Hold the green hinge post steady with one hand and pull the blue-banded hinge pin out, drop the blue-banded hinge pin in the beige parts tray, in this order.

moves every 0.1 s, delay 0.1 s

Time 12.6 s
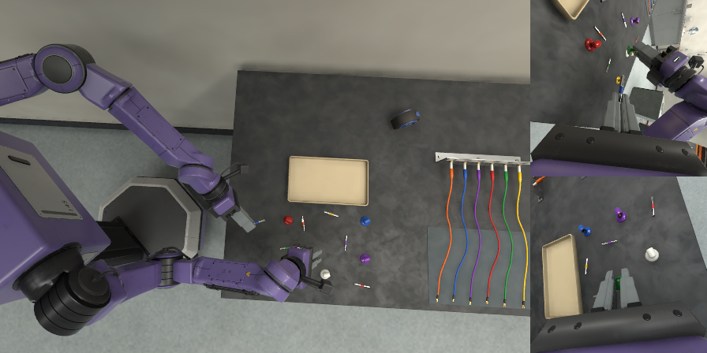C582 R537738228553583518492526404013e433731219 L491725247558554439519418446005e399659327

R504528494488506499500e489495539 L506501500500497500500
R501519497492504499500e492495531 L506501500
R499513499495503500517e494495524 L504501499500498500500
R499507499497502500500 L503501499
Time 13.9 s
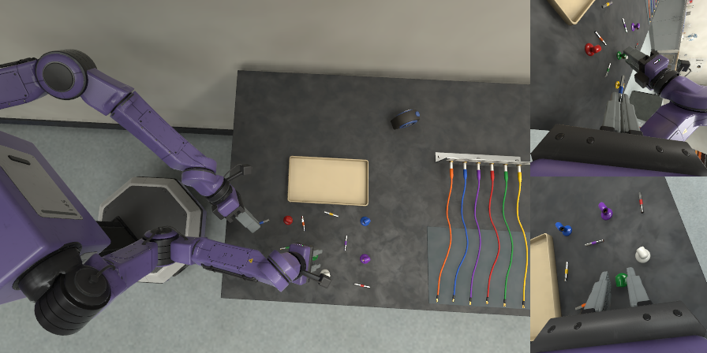C582 R536744226553585509489518402030e430729234 L494726247560554441521418447005e400659323

R475467509518486506500
R472467511519485507500
R469468512519485507500
R467470514519485507500
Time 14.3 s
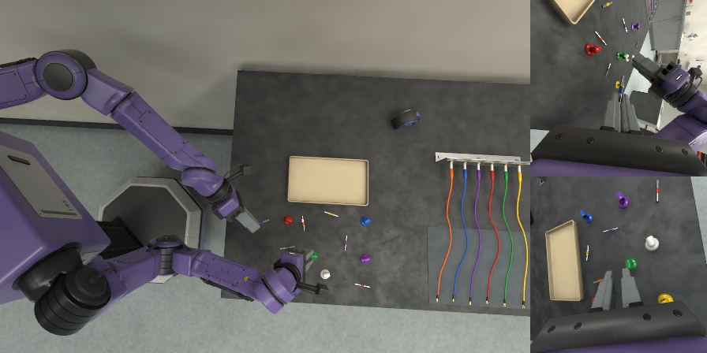C582 R529734229544584532501535406016e433730228 L494726247560554441521418447005e400659323

R465471516519485507500
R463474518519484508500
R462476520519484508500
R462480522519484508500
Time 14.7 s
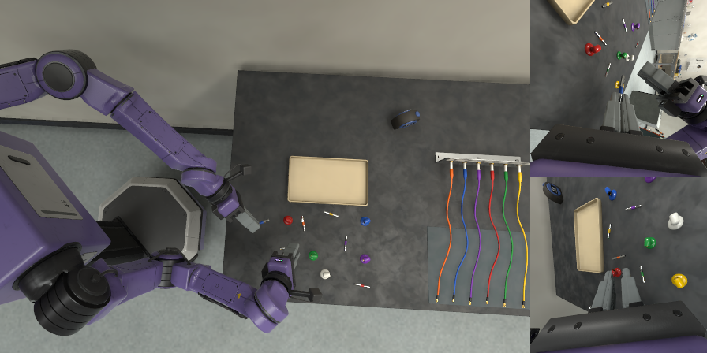C582 R518726234531578555512554417016e434731219 L494726247560554441521418447005e400659323

R463484525519485507500e490504485
R467490527518486507500e487504490
R472496527517487506500e487504494
R480501524514489506500
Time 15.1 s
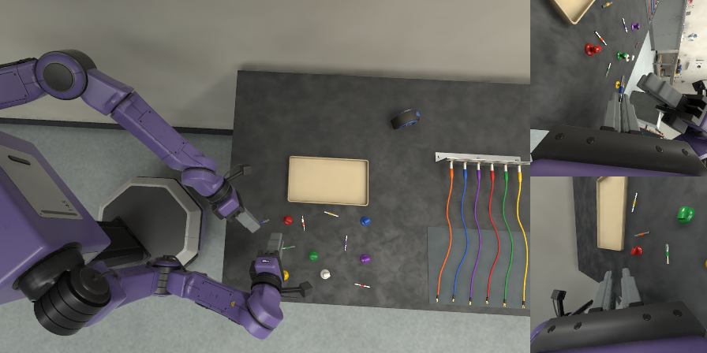C582 R507721242516567573520570431016e431732214 L494726247560554441521418446005e400659323

R487504520511492504500
R493503513507495503500
R497502507
hold
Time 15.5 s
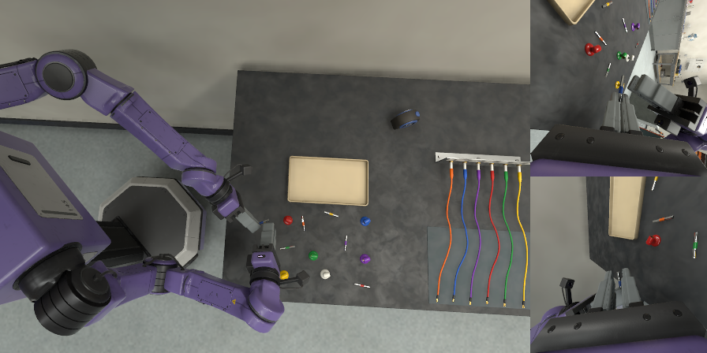C582 R503722248507558581522578442016e428733215 L494726247560554441521418446005e400659323

hold
hold
R500504506
R499508511
R499510514
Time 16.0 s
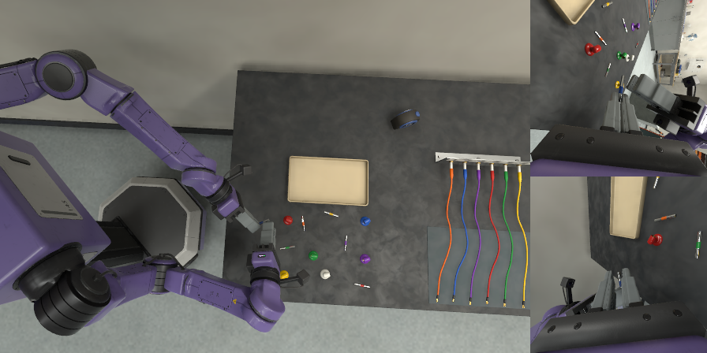C582 R503722248506558581522579442016e428733216 L494726247560554441521418446005e400659323

R499509513
R500507510
R500505507
R500503504
